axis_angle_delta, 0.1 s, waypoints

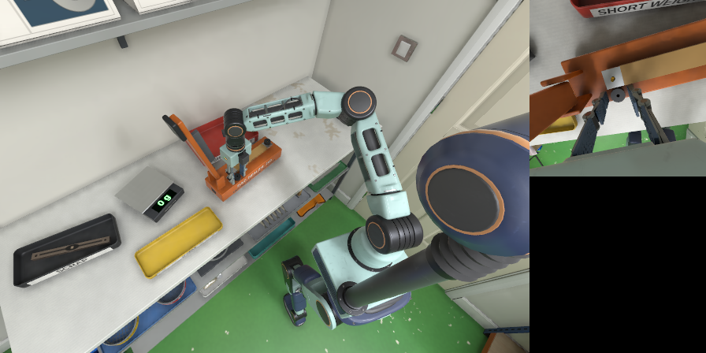R 451 334 84, 1 0 -100, 45 -89 0, 44. Base. Camera -80 453 873, 52 -23 -82, -32 -94 6

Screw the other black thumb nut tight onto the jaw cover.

position: 0.0 0.0 0.1; rotation: 0.19 0.01 -0.98 0.6; gripper: 2.3
base: 0.0 0.0 0.0
